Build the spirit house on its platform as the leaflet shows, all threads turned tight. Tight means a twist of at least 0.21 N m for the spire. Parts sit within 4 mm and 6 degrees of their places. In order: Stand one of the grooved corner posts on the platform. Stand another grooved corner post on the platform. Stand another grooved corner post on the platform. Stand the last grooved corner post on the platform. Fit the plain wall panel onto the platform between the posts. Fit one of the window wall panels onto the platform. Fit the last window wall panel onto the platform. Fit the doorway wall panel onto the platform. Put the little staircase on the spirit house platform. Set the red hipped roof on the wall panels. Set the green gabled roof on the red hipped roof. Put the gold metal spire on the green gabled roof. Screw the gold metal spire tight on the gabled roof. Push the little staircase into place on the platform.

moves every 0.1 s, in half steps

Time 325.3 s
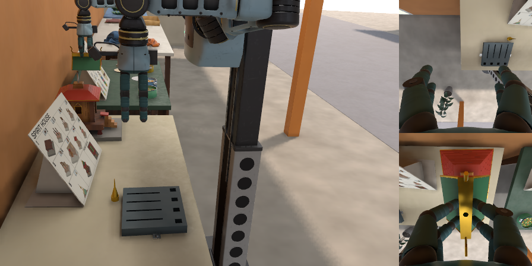C524 R383597670501600499482501598015t518485630i519516630m481516630r481485630e457537691 L471572446500600500485500599112t519566631i519434631m481434631r481566631e547517461

hold
hold
hold
hold
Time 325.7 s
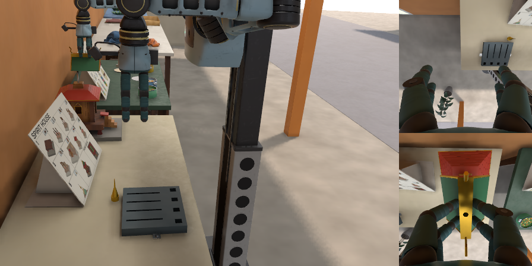C524 R382597670500600500483500598015t518485630i519516630m481516630r481485630e456537690 L471572446500600500485500599112t519566631i519434631m481434631r481566631e547517461

R492500497
R480500496501498502500
R465502493503498501500
R455504491
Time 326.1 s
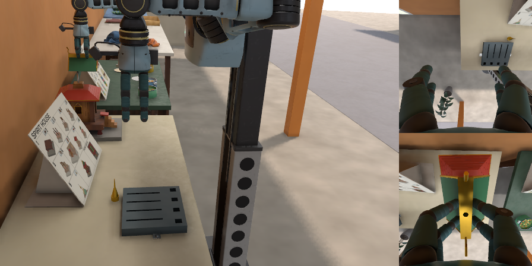C524 R379598670500600501482499598015t518485630i519516630m481516630r481485630e454537688 L471572446500600500485500599112t519566631i519434631m481434631r481566631e547517461

R455506491503498501500
R462508492503498501500
R475510495
R489512496
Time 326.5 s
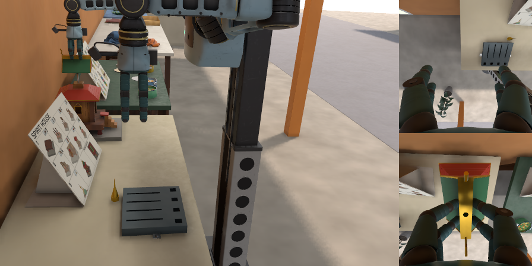C524 R372600668500600502481498598015t518485630i519516630m481516630r481485630e448538682 L471572446500600500485500599112t519566631i519434631m481434631r481566631e547517461

R498518501
R503526501
R503528501
R502528499
